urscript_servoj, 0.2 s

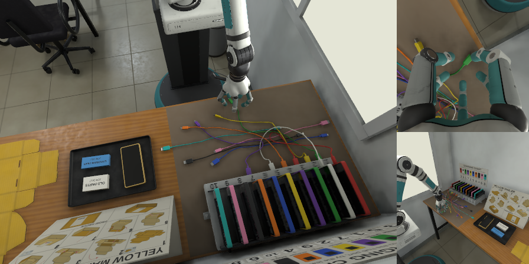R joints -16 26 123 1 24 -76, 506 129 846, 11 4 -99, -1 100 4, 62, tips 0 -39 147, 37 -12 147, 23 31 147, -23 31 147, -37 -12 147. Torso joints 654. Base. Camera 929 -98 1599, -38 6 -92, 20 98 -2
servoj([-0.2741, 0.4505, 2.1442, 0.0227, 0.4234, -1.3285])
rq_move(156)
set_thumb([0.000, -0.039, 0.147])
set_index([0.037, -0.012, 0.147])
set_middle([0.023, 0.031, 0.147])
set_ring([-0.023, 0.031, 0.147])
set_little([-0.037, -0.012, 0.147])
set_torso([0.654])
set_base([0.000, 0.000, 0.0000])

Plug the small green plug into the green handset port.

servoj([-0.2735, 0.4733, 2.1411, 0.0246, 0.4024, -1.3323])
rq_move(155)
set_index([0.036, -0.012, 0.147])
set_middle([0.023, 0.030, 0.147])
set_base([0.000, 0.000, 0.0001])
